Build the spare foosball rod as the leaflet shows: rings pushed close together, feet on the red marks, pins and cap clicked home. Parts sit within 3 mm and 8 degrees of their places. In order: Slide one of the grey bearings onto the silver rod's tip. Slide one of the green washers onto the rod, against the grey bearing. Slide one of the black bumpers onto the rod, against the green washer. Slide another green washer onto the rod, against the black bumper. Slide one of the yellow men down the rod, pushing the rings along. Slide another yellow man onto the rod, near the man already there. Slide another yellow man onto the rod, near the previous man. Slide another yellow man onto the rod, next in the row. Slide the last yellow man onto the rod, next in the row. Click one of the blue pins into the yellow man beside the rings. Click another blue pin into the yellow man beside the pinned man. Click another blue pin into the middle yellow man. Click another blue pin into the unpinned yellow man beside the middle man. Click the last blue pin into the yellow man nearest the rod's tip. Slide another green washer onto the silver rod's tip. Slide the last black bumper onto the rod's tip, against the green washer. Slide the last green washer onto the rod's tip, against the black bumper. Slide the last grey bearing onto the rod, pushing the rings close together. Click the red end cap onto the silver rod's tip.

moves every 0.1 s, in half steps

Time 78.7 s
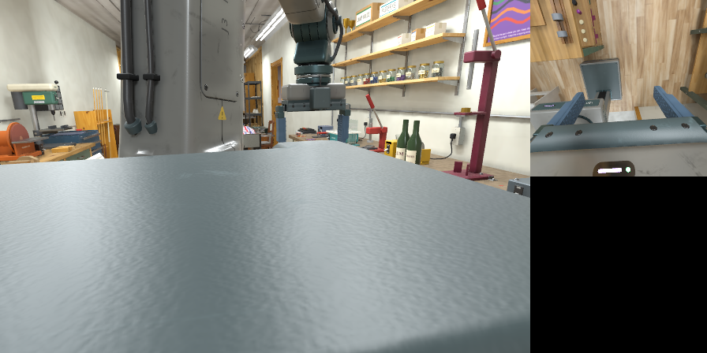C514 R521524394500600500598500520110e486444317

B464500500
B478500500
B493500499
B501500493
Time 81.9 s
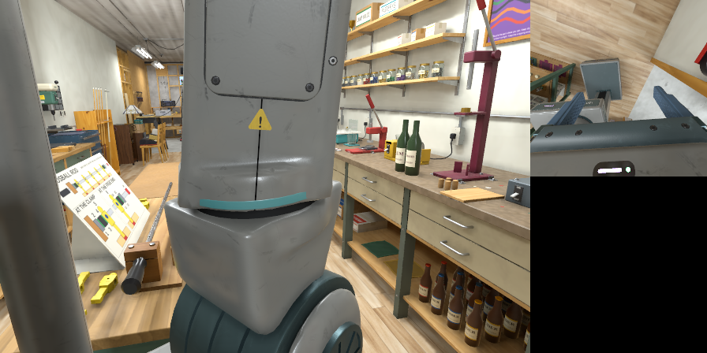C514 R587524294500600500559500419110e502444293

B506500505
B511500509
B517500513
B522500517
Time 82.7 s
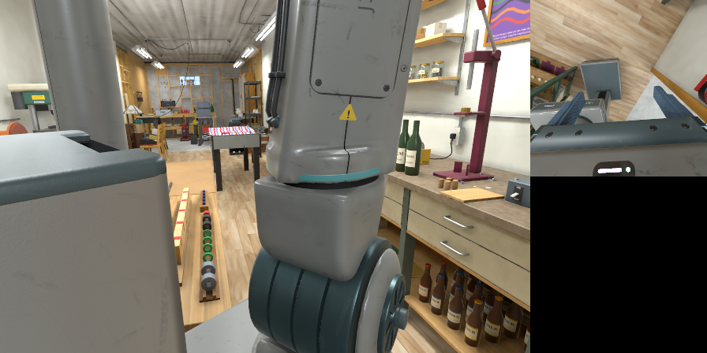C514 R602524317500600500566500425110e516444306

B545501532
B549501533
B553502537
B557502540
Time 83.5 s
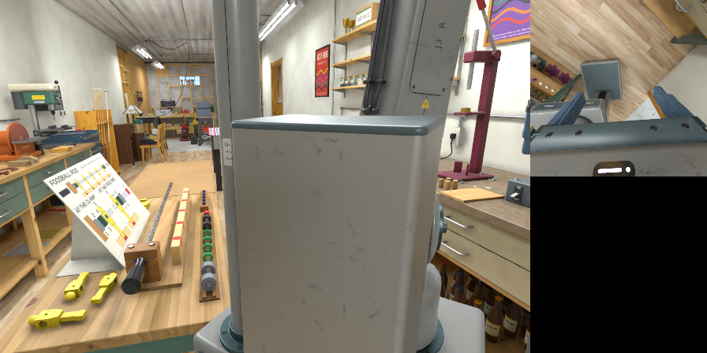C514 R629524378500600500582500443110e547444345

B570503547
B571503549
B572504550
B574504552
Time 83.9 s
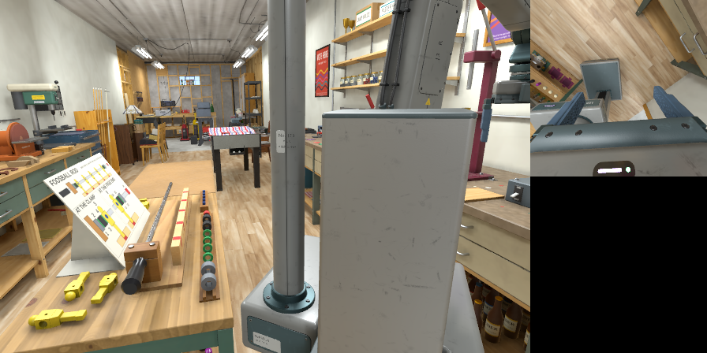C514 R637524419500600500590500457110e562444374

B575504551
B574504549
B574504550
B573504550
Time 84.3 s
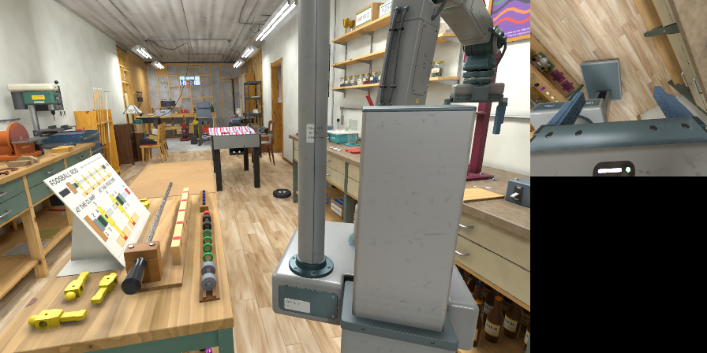C514 R640524463500600500596500471110e572444406

B573504549
B571504548
B570503546
B568503545
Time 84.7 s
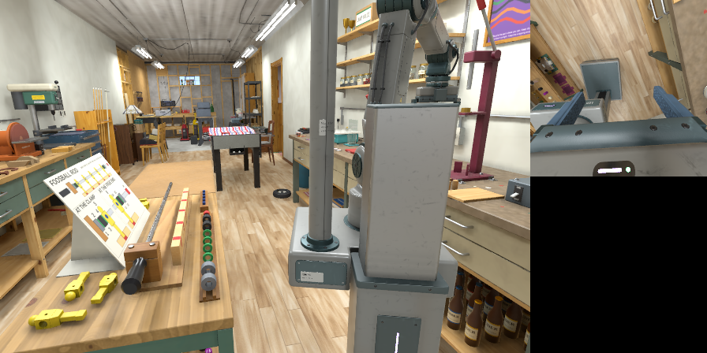C514 R636524504500600500599500486110e578444438

B565503545
B562503544
B559503540
B556502537
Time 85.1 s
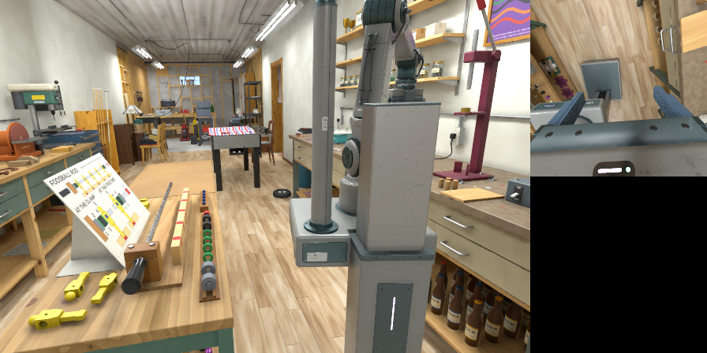C514 R628524535500600500600500498110e578444467

B553502535
B549502533
B545502532
B541502527
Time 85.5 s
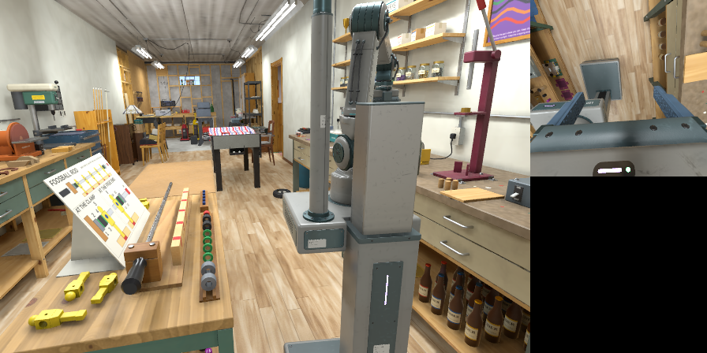C514 R617524565500600500600500509110e576444489

B536501523
B531501520
B526501517
R502500498 B522501514
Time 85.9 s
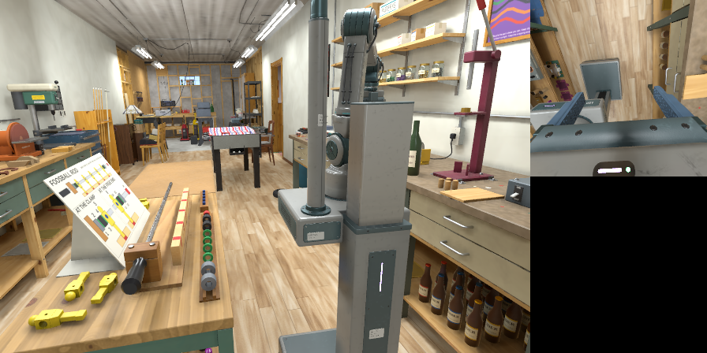C514 R610524581500600500599500516110e573444504

R502500498 B517501510
B511501507
B506501504
B502501503
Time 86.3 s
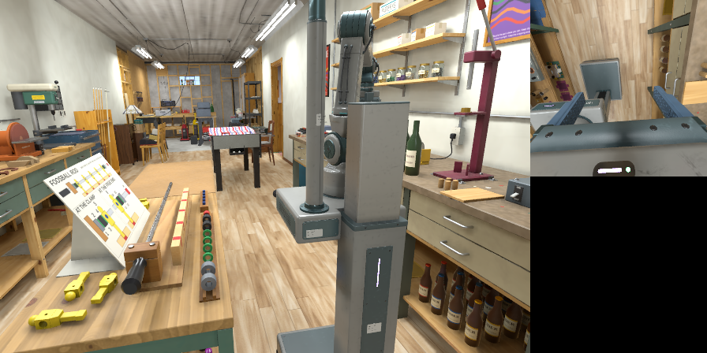C514 R608524586500600500599500517110e572444509

B501501507
B502501514
B504501522
R498500502 B505501527
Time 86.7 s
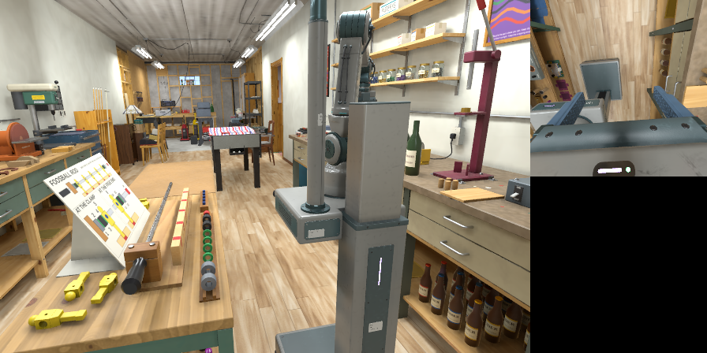C514 R605524588500600500598500520110e571444510

B506501531
B507501536
B509501542
B510501547
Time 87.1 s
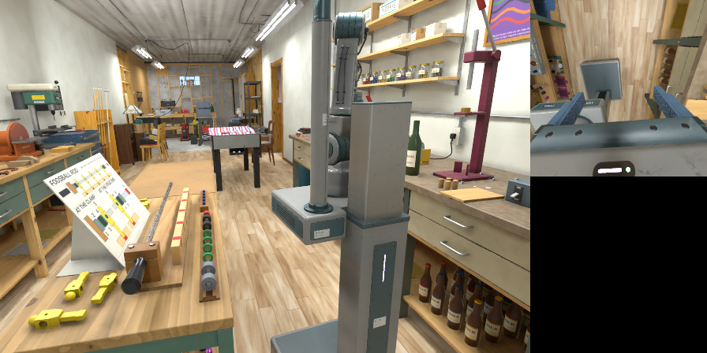C514 R591524596500600500594500533110e568444514

B511501551
B511501556
B512501561
R498500500 B513502566
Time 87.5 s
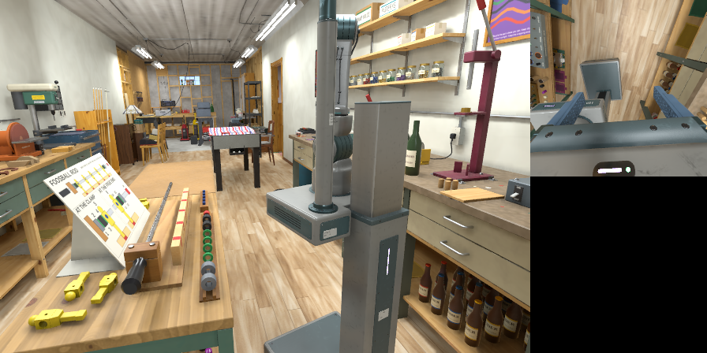C514 R570524603500600500587500550110e563444518

B514502570
B515502572
B516502574
B516502577
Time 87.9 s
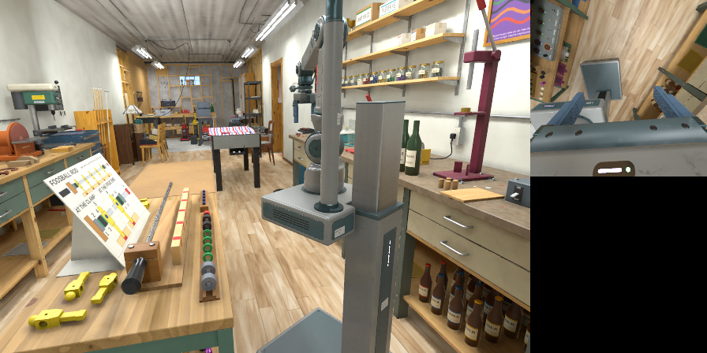C514 R542524608500600500573500568110e555444523

B516502579
B516502581
B516502582
B516502582
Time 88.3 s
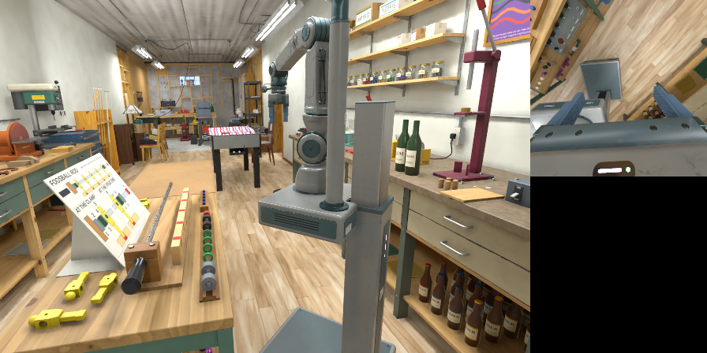C514 R516524606500600500556500583110e546444526

B516502582
B516502582
B516503581
B516503579
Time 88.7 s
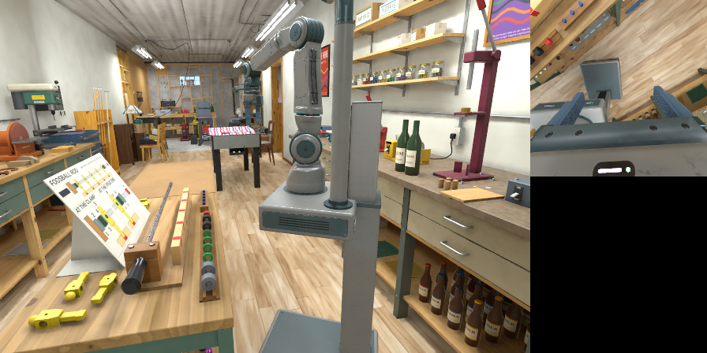C514 R482524594500600500530500595110e536444527

B515503576
B514502572
B514502570
B514502567
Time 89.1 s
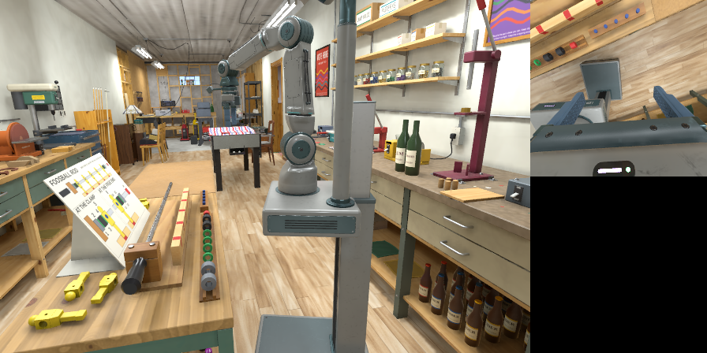C514 R459524578500600500508500600110e526444525

B513502564
B511502559
B510502555
B509502551
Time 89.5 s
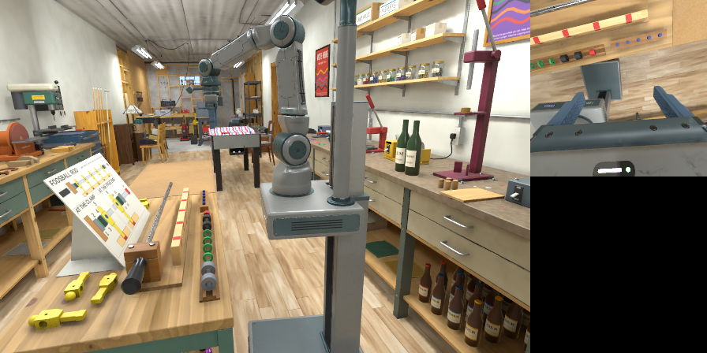C514 R444524562500600500490500599110e519444522

B509502547
B508502542
B506502536
B505502530
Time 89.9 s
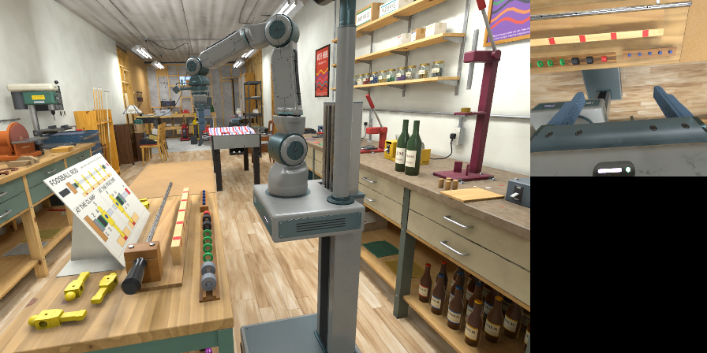C514 R436524551500600500478500598110e515444519

R502500502 B504502525
B503502519
B502502513
R502498502
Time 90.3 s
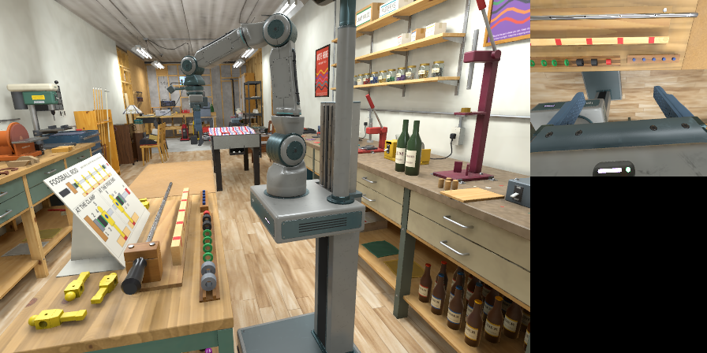C514 R433524546500600500473500596110e513444518

hold
hold
hold
hold
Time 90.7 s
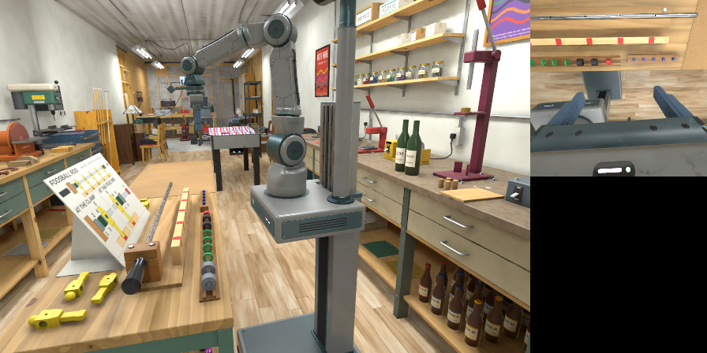C514 R433524546500600500473500596110e513444518

R502492488500504500460 B500500500
R505486475500510500460
R512498451500518500460
R517520428500524500477
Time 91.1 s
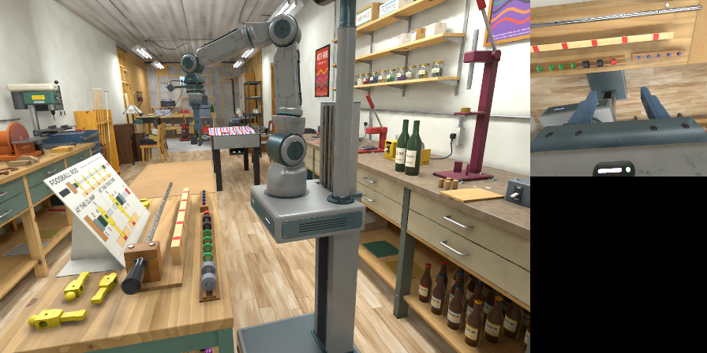C514 R435524538500600500483500599056e517444519

R519536416500528500500
R520546410498530500500
R518550410498532500500
R520550410500532500500
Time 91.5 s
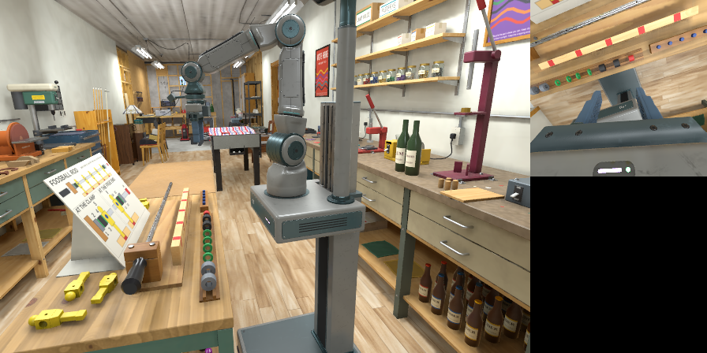C514 R438532521500600500503500600054e521445520

R520550410500532500500
R520552410498532500500
R520552410498532500500
R520552410498532500500
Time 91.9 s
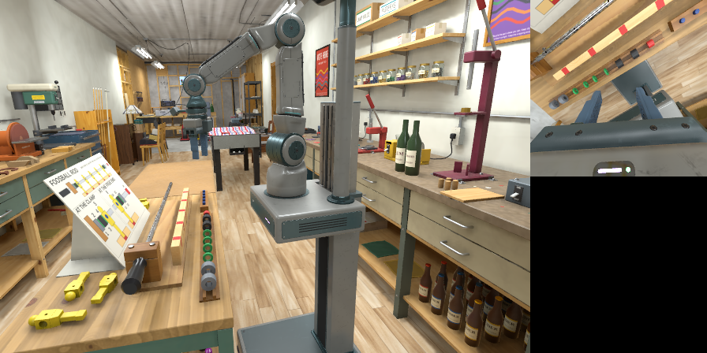C514 R443545499500600500530499595054e519444518

R520550410498532500500
R520550410500532500500
R520552410500532500500
R518552410498530502500
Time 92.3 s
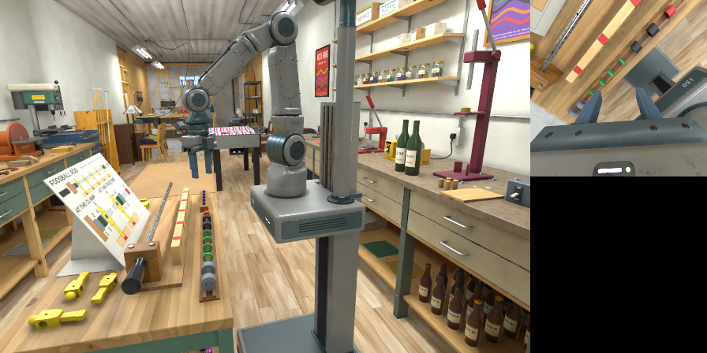C514 R447555482500600501549499587054e512444511

R518552410498530502500
R520550410498532500500
R520550410498532500500
R518552410500532500500
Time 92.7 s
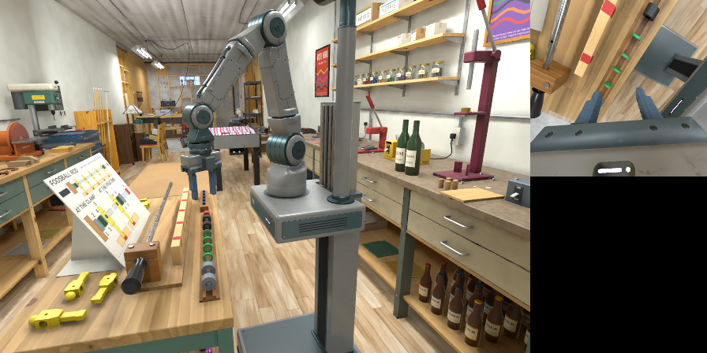C514 R452568460500600500570500571054e502446500

R518552410500532500500
R518550410498532502500
R520550412498532502500
R520552412498532500500
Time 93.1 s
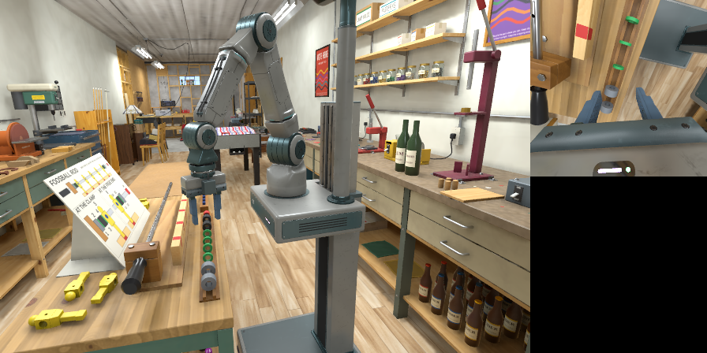C514 R457579441500600500586500552054e494451484

R518552410500532500500
R518552412500530500500
R519554416498530500500
R517554424498530500500
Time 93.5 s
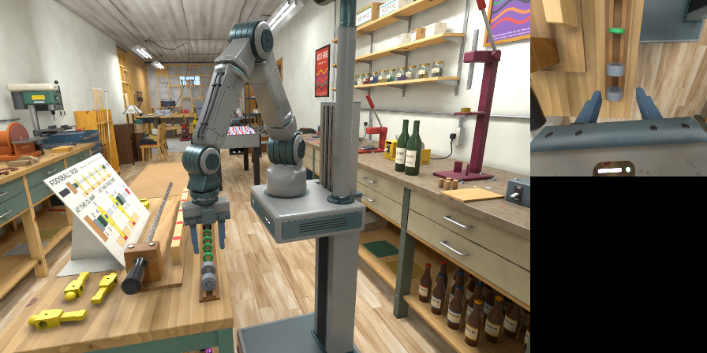C514 R461589424500600501594500533054e491460466

R511548445500524502500
R507538467500516502500
R505520485
R501506496498502500500
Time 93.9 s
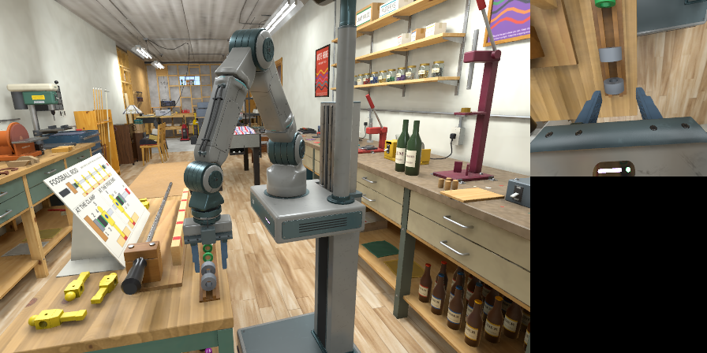C514 R463598415500600501598500521054e491467456

hold
hold
hold
hold
R494512501
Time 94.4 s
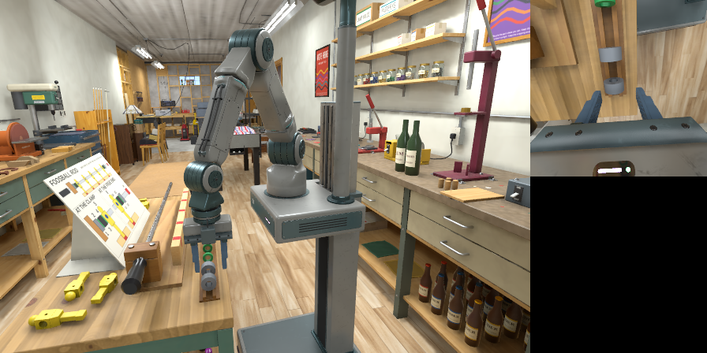C514 R462598415500600500598500520054e491466456

R490526500
R490536500
R492536500
R496532501
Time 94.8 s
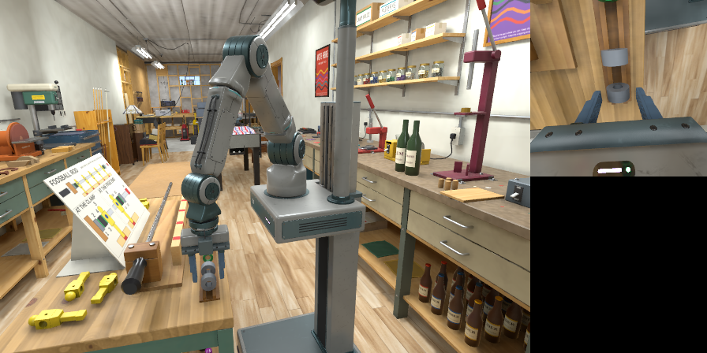C514 R460605415500600500598500521054e487471452

R498526500
R500516500
hold
hold
R500498502500500500460
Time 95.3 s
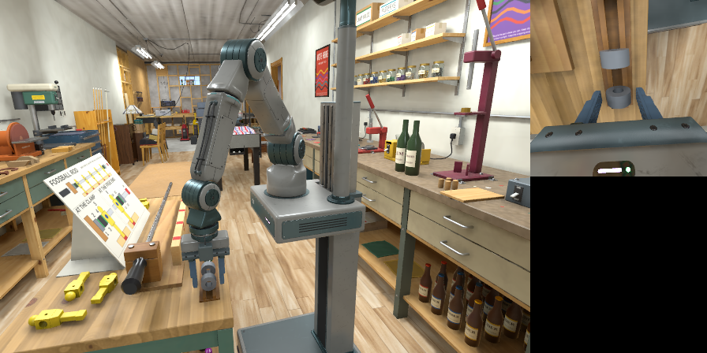C514 R460608415500600500598500521054e486473450

R500500502500500500460
R500500502500500500460
R500500500500500500490
R500496500500500500490
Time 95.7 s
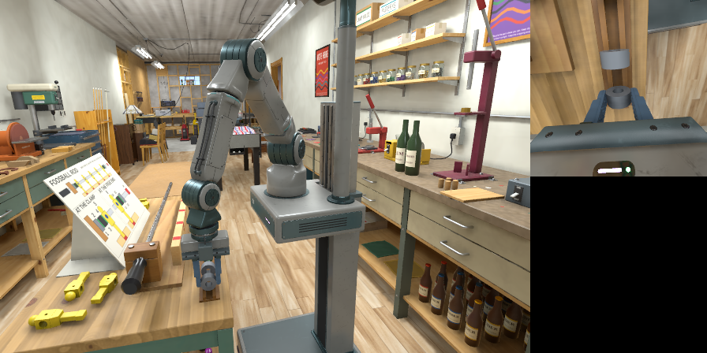C514 R460608415500600500598500521037e486473450

R500476500500500500490
R497450504
R492430519
R486422540
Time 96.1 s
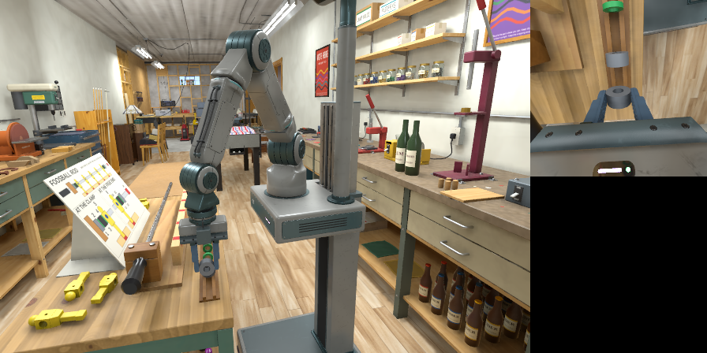C514 R459596418500600500598500521037e489467456

R475432564
R467448585
R462468596
R461480602
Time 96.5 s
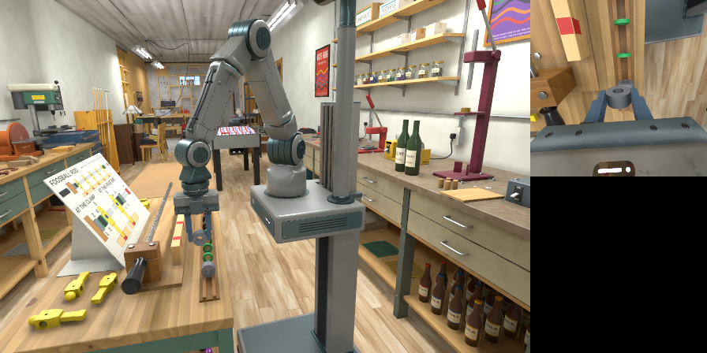C514 R452586437500600500598500521037e489458471

R459486602
R459488602
R459488602
R461488602
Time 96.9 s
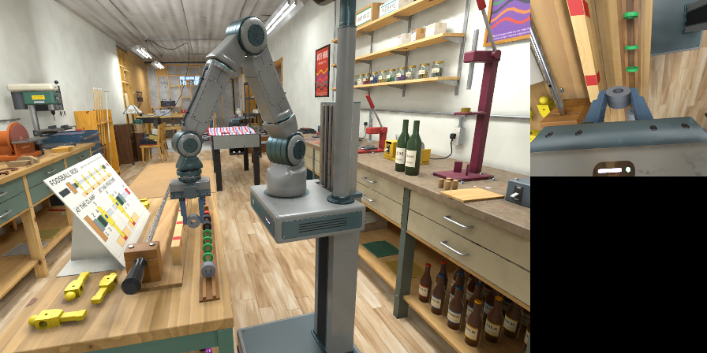C514 R443584459500600500598500521037e487454483

R461488602
R459488602
R459488602
R459488602
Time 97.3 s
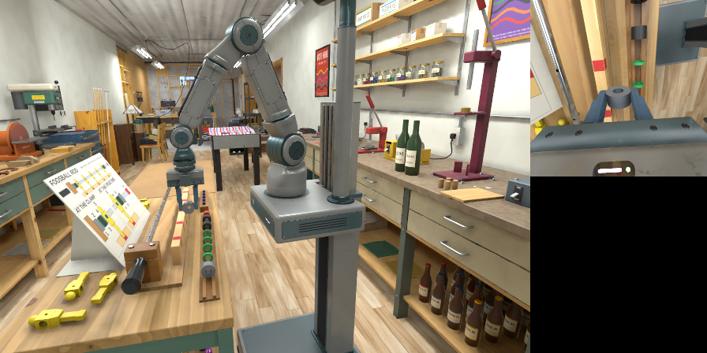C514 R434581481500600500598500521037e484452493

R461488604
R461488604
R459488602
R459488602
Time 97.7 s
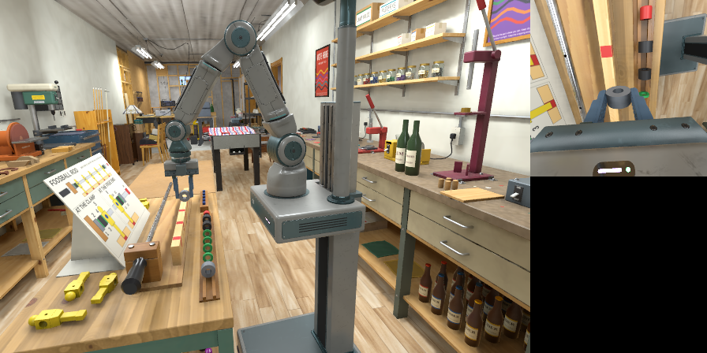C514 R425578504500600500598500521037e481452501

R459488602
R461488602
R461488602
R459488602
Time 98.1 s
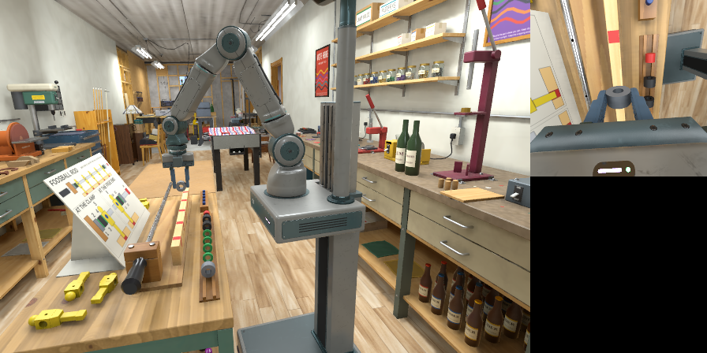C514 R416576526500600500598500520037e475453508

R459488602
R461488602
R461488602
R459488602
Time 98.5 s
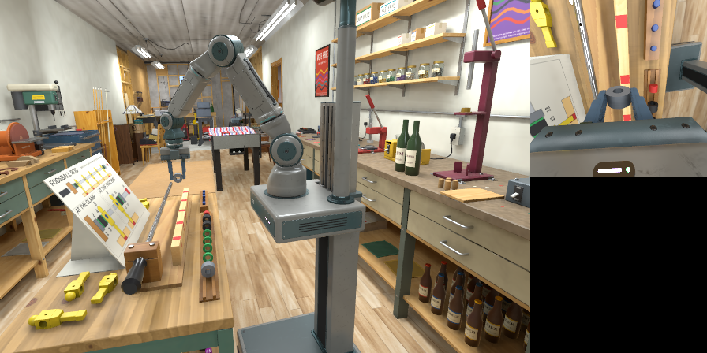C514 R407573548501600500598500520037e468457517

R460488600
R460488600
R461488602
R461490602
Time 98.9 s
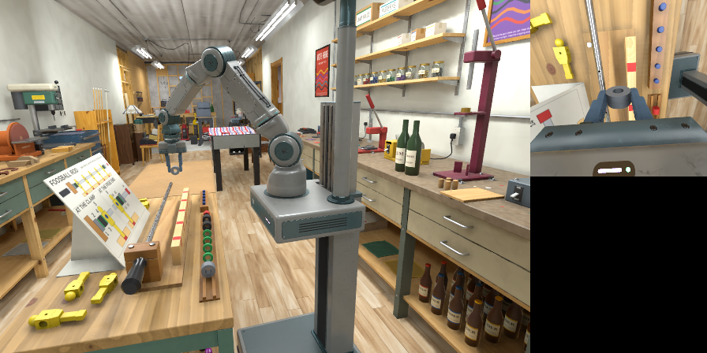C514 R398570570501600500598500520037e460464526

R459490602
R459488602
R460488600500500502500
R462488600
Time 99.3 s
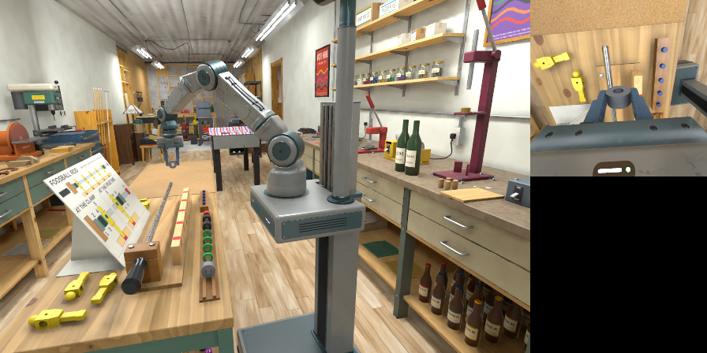C514 R389568593500600499598500520037e452475539

R461490602
R460496600
R462514588
R469534573
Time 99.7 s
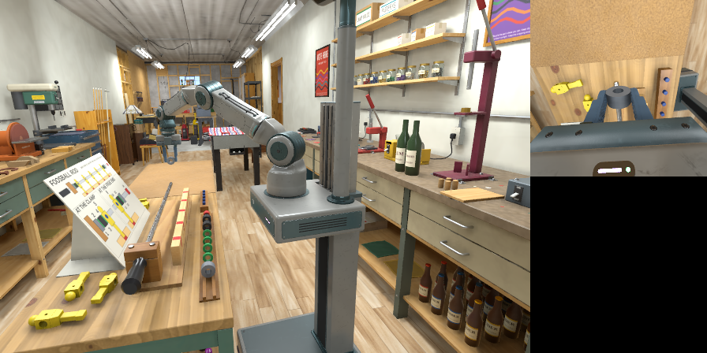C514 R381569613500600499598500520037e445492553

R477560544
R487580516
R496592491
R503592476
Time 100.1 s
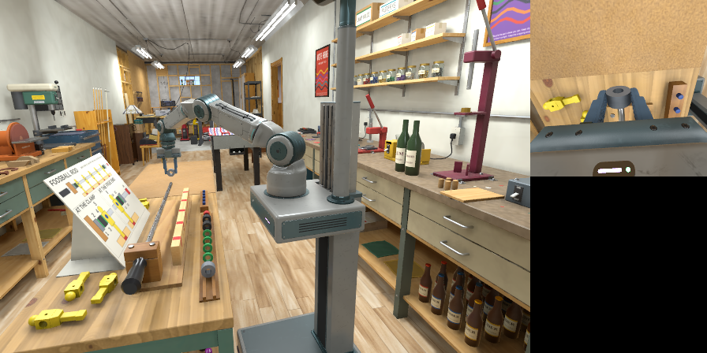C514 R379587615500600499598500520037e441504559

R505574475
R502550480
R502524490
hold
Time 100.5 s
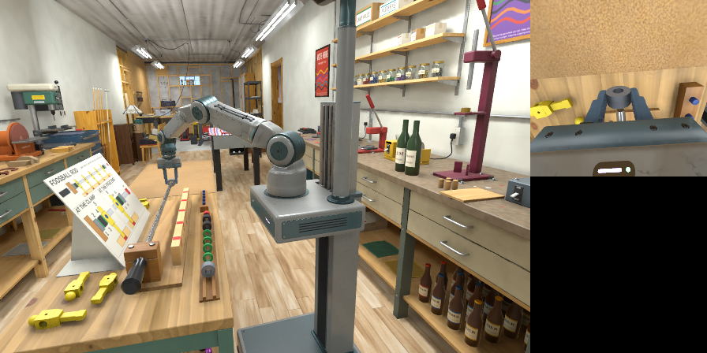C514 R379596612500600500598500520037e440505557

hold
hold
R502498490
R506496481
R505496476
